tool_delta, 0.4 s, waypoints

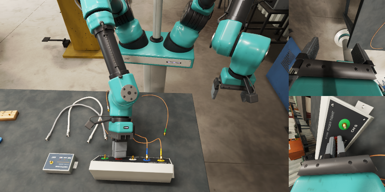R -89 568 262, -3 58 -82, -50 70 51, 7. L 299 484 444, 0 100 0, -99 0 14, 94. Camera 633, -1 74 67, 100 1 0

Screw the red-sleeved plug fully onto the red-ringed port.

R502501500500500494515 L500500500
